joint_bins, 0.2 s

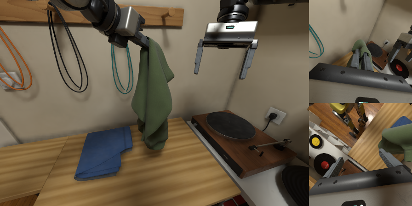R joints -29 143 36 72 -27 109 -121, 402 -279 1261, -27 24 -93, 64 77 1, 107. L joints 141 15 -118 84 -46 23 6, 530 -95 1330, 55 -72 -42, -79 -61 1, 9. Torso joints 440. Base. Head -14 29. Camera 128 -22 1340, 85 -22 -48, -25 -97 0

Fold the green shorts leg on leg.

119 126 132 119 135 131 150 244 123 129 132 123 128 132 121 12 128 128 128 128 128 128
